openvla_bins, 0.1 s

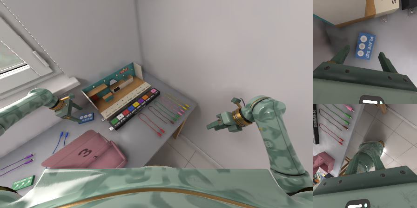R 279 115 512, -38 48 79, 92 20 32, 40. L -497 68 674, 26 48 84, 34 77 -54, 86. Base. Head 0 54. Camera 653, 0 -58 -81

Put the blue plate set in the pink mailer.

128 128 128 128 128 128 93 130 133 136 128 128 128 191 128 128 128 128 128
